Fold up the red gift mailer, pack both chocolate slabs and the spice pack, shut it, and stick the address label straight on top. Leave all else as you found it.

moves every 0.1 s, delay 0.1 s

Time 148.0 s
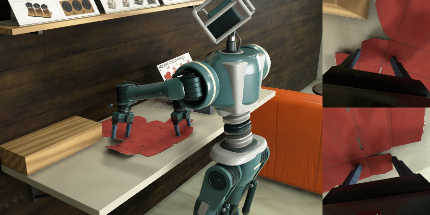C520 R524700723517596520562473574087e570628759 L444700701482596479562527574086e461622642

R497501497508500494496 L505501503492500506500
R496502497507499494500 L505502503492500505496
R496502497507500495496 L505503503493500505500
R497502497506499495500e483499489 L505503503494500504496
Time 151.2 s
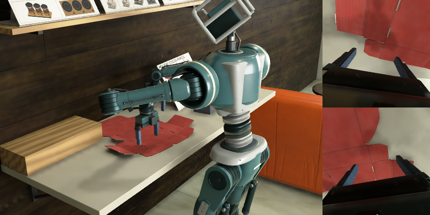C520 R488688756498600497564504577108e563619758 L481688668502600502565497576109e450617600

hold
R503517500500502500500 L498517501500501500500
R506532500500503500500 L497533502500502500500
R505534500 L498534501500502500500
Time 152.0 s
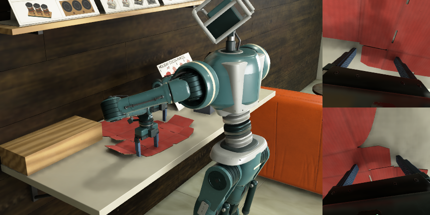C520 R490703755498600497566503575108e563627755 L480703668502600502566497575109e451624601

R498506498500500500483 L502505503501500500483
R497506497 L503506504
R498506497 L502506503
hold
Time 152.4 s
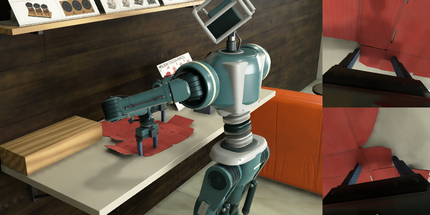C520 R489703755498600498566503575090e562627754 L480703669501600502566498575091e452625602

L502506502500500499500
hold
hold
R498506498502500498496 L502505502498500502496
R498505498505500496500 L502504503495500504500e500500517
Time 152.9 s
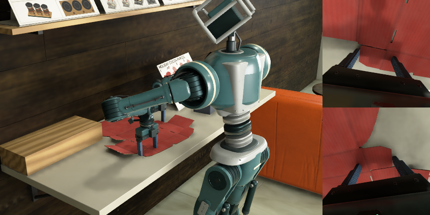C520 R489703755498600498566502575089e562627754 L480703669501600502566498575091e452625602

R499503498507500493500 L502502503492500507500e500498526
R499501498510500490500 L502500503489500509500
R499500497511500489496 L503500503488500510500
R498500497511500490500 L503499503489500509506
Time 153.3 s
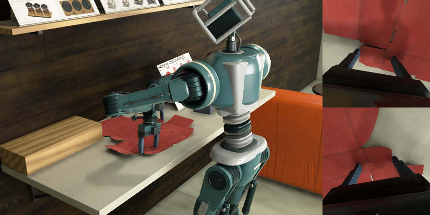C520 R489701755508599511565487575088e557626752 L481701669490599490565514574090e451624611

R498500496511500490500 L503500504489500509500
R498501496510501491496 L503501504490501508506
R498502496508501492500 L504501504491501507500
R498503496507501493496 L504502504492501506506
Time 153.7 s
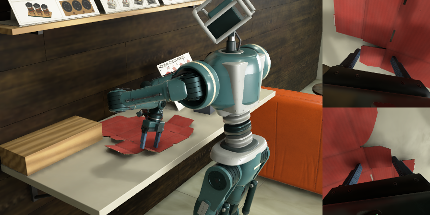C520 R488698754522594525562467571086e548624745 L481699670477594475562534571087e454624623

R498503496507501493500 L504503504493501506500
R498504496507501494496 L504503504493501505506
R498504496506500494500 L504504504494500504500
R498505496505501495496 L504504504495500504506
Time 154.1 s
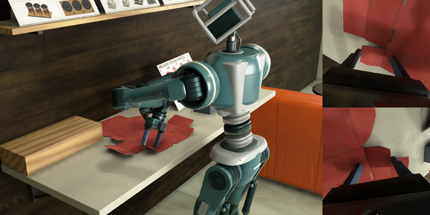C520 R487697753531588535558453567083e542624738 L482697671468588464558548566084e457624632

R499506497503501497500 L503505503497501502500
R499507497501500499496 L503507502499501499506
L502507502
hold
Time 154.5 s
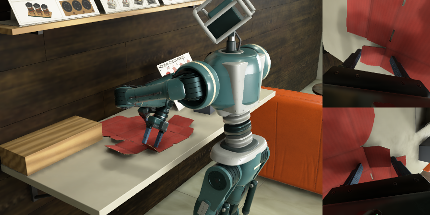C520 R487696753534585540556448564081e539624733 L482696671464585461556553564082e459625637

hold
R500508498498501501514 L502507501501501498513
R502506500496501502500e504497508 L500506500503501496500
R503504501494500504525 L498504498505500494525
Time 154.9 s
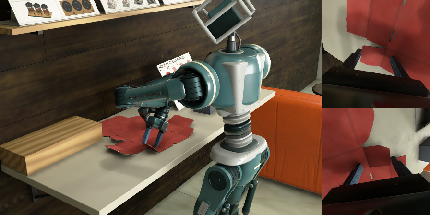C520 R487696753534586539557449564087e539624734 L482696671465585461556552564084e459625636

R503503501492500507500 L497501496508500492500
R504499502489500509500 L495497496511501490500
R505488504484499512493 L489484498517501487492
R507476508483500516474 L482471500522500484460e483476436
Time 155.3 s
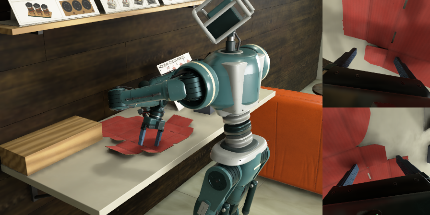C520 R489695755523594527562465570108e546622744 L480695669477594474562535570107e454623626

R508479508486500515500 L470474505523500486460
R508491509490500512464 L458485510521500490460
R508500511493500511500 L451492512519500492460
R509502513494500510460 L450494514518500493460
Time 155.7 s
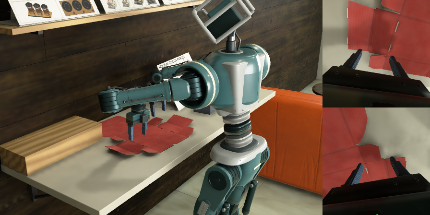C520 R492688759502600509566492575072e563618758 L465686672496600506566498575074e449615600

R510502513494500510468 L453498518514500495460
R509502512493500510460 L456503522508500497460
R508503511494500510466 L458508527504500498460e498505522
R508506510495500509465 L461513527502500500464e498505530
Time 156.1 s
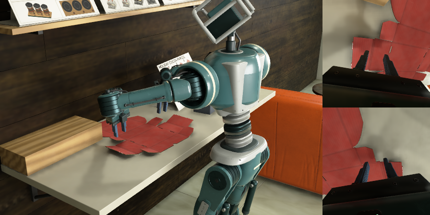C520 R496689764487599499566509575036e576620763 L445686681503597524565480574038e450616593

R507512509495500507500 L468519523
R505520507496500506477 L478527516499500501476
R503527503e504510498 L489532508
R500527499499500501500 L498531504500500500500
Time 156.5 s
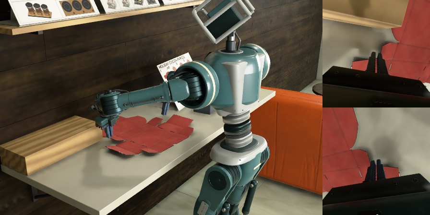C520 R499695768476597494564521574001e584624764 L432695690503597524565480573002e450620606

R493511491498500502500 L507514508502500498500
R487494485496501504500 L514494514505500496500
R484483482493500506500 L517483518507500494500
R482481480491500508500 L519482520509500493500
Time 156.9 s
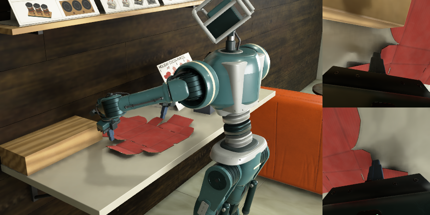C520 R496698764473596490564526572000e583627763 L435698694507595529564474573000e451624609

R477487473491500508500 L525488526508501493500
R478494474493500505500 L523494525506501494500
R479498475496500504500 L521498524505500496500e502504512
R480504477497500503500e484504494 L521505523503500497500e503504516
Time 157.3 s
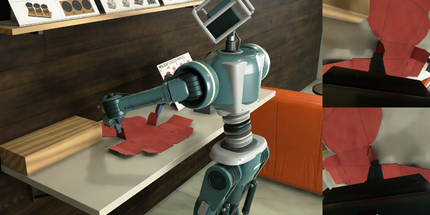C520 R487692754463591479561540569000e581628762 L445693704516591539561460568000e452625610

R482512479497500502500 L518513520502500498500
R485518482498500502500 L515518517502500498500
R489520487 L511520512502500498500
R494518493499500501500 L507518507
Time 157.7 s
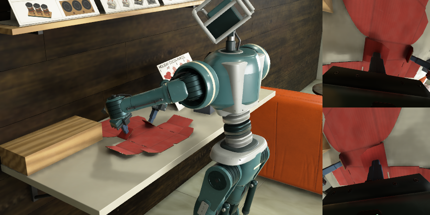C520 R479698745461589476559545567000e575631759 L452699712519589542559456567000e454628617

R497510497 L503510503
hold
R499504499
hold
R500501500 L501501500
R505488504 L497488495
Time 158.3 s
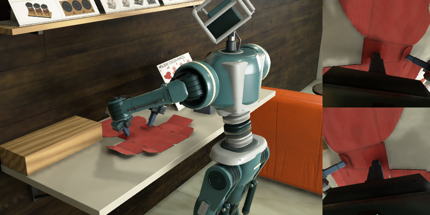C520 R479701744460588476559545567000e573634757 L453701713519588543559455567000e455631619

R511472510501500499500 L492472488499500500500
R517461516502500499500 L487460481499500502500
R523462516502500498510e521477515 L488461476498500502510e490476477
R533472512502499494508 L493472466494501501508e492477474
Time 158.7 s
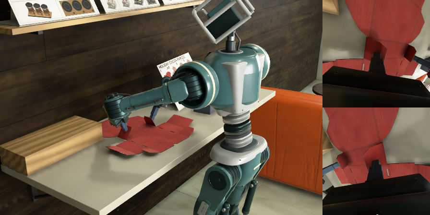C520 R483691748461589477559544568000e578629761 L450691708518589542560456567000e452626613

R543485505503498491511 L501485457490502501514
R550494500504498488500 L507494451488502502500
R551500496505497487505 L511501450487502503509
R551504491504498488500 L516505450488502502500
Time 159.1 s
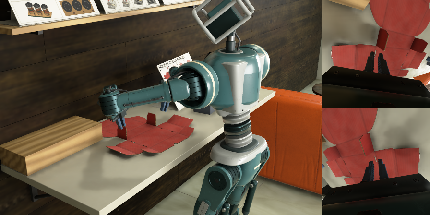C520 R500682751472594480563534570014e590621766 L449682691516594530562467571014e450618601

R550507486503499491494 L520506453490502501495
R548509480502499494500 L526509456493501501500
R543510476500499497492e529497500 L529511461497501501491e507497470
R541512473e529497498 L532513463e508497469
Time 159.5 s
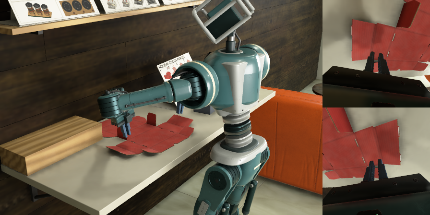C520 R522685745485598485565521573011e603619767 L458685670513598516565479573011e451616588

R537511474 L530512467
R523507484 L519508480
R507502495 L506502494
hold
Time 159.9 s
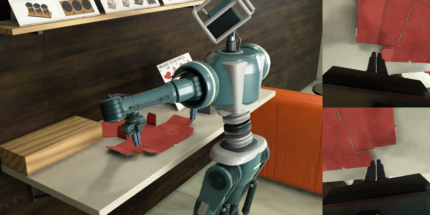C520 R537689735486598485565521573005e614618766 L470689657513598516565480573004e455615576

hold
L500500500
hold
R499500500
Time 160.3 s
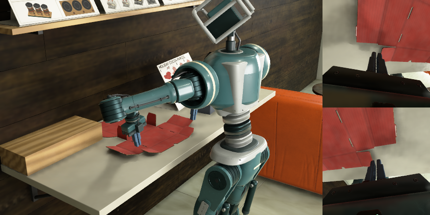C520 R537689735486598484565521573005e614618766 L470689657513598515565480573004e455615576

hold
hold
hold
R500512502500499500504 L503513500500499500505
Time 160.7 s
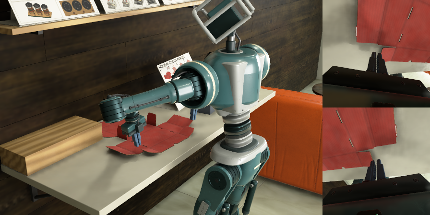C520 R537689735486598484565521573005e614618766 L470689657513598515565480573004e455615576

R499524504500498500495 L505525499500498500495
R499529505500497500500 L506529499500497500500
R498525503 L507525502
R493509494498499502500 L511509508502499498500
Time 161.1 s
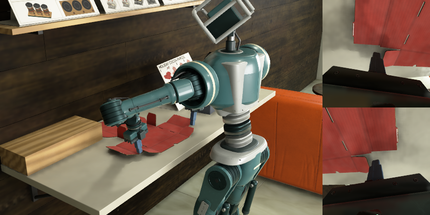C520 R536699736487598484562521575000e612622766 L472699656513598516563480575000e455619578

R488492486495499504500 L514493515505499496500
R485483481493500506500 L515483519508500494500
R483481479491500508500 L517481521509500492500
R478486471490499508500 L522485527509501493500e496499509
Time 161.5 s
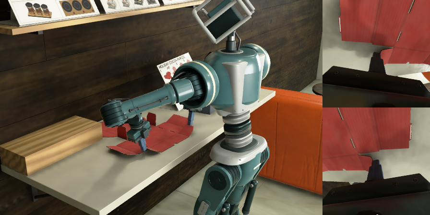C520 R532695732481595477561530574000e611623766 L477696662519595523560470574000e455620579

R479494473493500505500e485504501 L521493527507500495500
R480498475495500504500 L520498525505500496500
R481503477497500503500 L520504523503500497500
R483511479497500502500 L518512521503500498500
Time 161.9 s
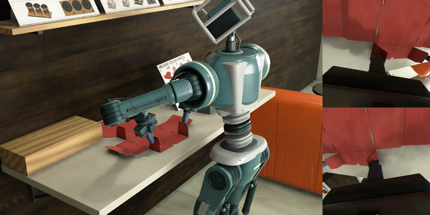C520 R522693720474591468557542571000e605625766 L487693674526591532558459570000e453622585

R485517482497500502500 L514517518503500498500
R490520487 L510519512
R494518492 L506517507501500499500
R498510497 L503510503
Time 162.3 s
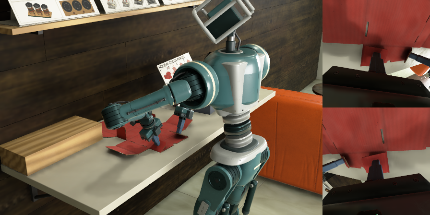C520 R517700713472589465556545569000e598631764 L492701680528590534557455569000e453628593

R500504499 L501504501
R500502499499500500500
hold
hold
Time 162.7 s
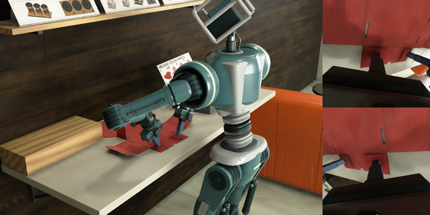C520 R516701712472589465556545569000e597632763 L493701681528589535557455569000e454629594

R505487505500500500500 L496487494499500500500
R510471512501500499500 L490470487
R513462517502500499500 L485459482499500501500
R516463517503500498500 L484459482499504503511
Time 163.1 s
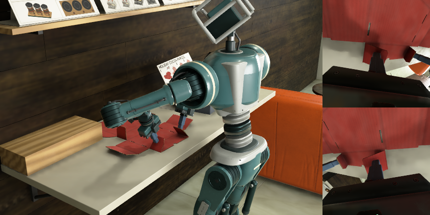C520 R519693716472590466557544570000e600629765 L490693677528590534557456569000e453626590

R521470506509500495500 L491470499502518508500e495481501
R526480492515501492500e492484504 L499482519505534512521
R527494482518502491500 L504491530507543515500
R525506478517501492500 L506495534508544515515
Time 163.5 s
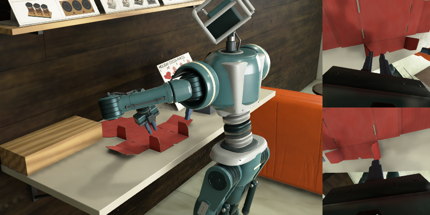C520 R529682716480596481561527575000e604621767 L487681679527592529583463542023e451618590

R515507485510501495500 L508497535508544515500
L508496535508544516515
R501501499 L507497536508545517500e503494546
L506499538508543516537e506493546
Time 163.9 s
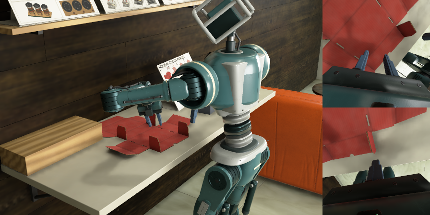C520 R534684711486599494563514576000e596622766 L490680695523595523595483475046e450618610

L504510540506532511500e509499542
L501519538504520507500e512508537
L500515524502510503500
L500505508
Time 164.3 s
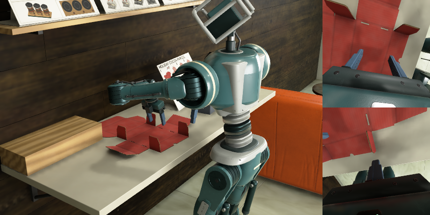C520 R535684711486599493563514577000e596622766 L491685711518596521577499437077e454618629

hold
hold
R498512500 L500520501
R497524498 L500539502
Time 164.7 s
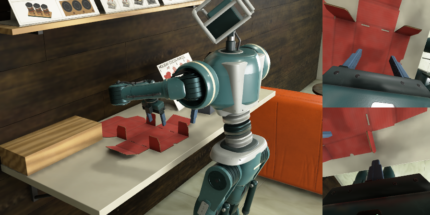C520 R534684711486599493563514577000e596622766 L491686712518596522577500436080e455619631

R496528497 L500541501
R496525499 L500532501
R493513503 L501524500
R490499508 L500517500
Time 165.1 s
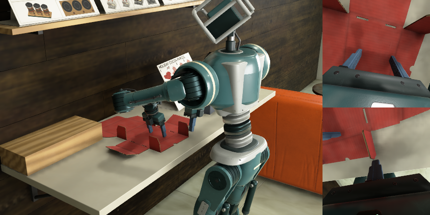C520 R533696710486599493563514577000e594628765 L492702712519596522577499436080e458627632

R488489509501500501500 L500511500
R487486511
R485486513501501502500 L500511499
R485487514502501502500
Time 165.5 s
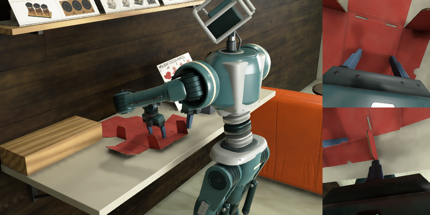C520 R529691713486599494563514577000e593626765 L491703713519596522577500437079e458629632

R484488515502501502500e496490503
R481490516502501502500e493490502
R481494516502500502500
R481497516502500502500
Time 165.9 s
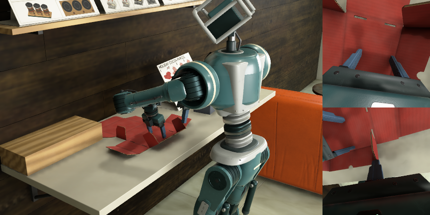C520 R523686718483599496563514576000e591623766 L491703713519596523577500437079e458629632

R481500517
R482504516501501501500
R484506515501501501500
R486508513
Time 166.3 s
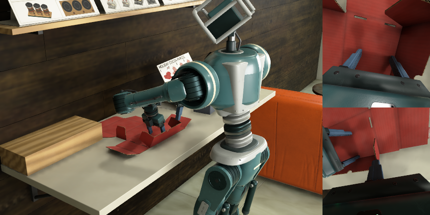C520 R515684724481598497563514576000e589621766 L491703713519596523577500437079e458629632

R487507512
R489504511
R489493511
R487483512
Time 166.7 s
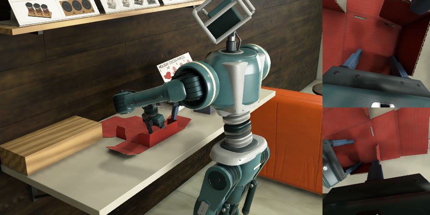C520 R510685728481598498563514576000e586622765 L491703713519596523577500437079e458629632

R477485519501500501500
R466494528e481493497
R459501533e475495494 Le501501502
R455504536501500501500
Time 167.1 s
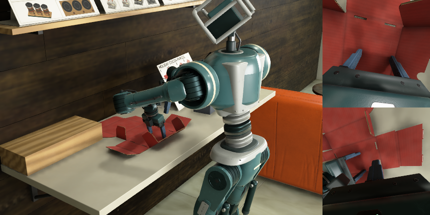C520 R499680738480598498563514576000e581619765 L491703713519596523577500437079e458629632

R455504536
R456505535501500501500
R457508534
R461512531501500502500
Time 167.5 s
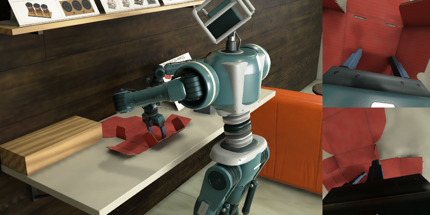C520 R480682754479598499563514576000e567619760 L491703713519596523577500437079e458628633

R475519520
R490526509
R498529502e495509494
R501527499e498509496
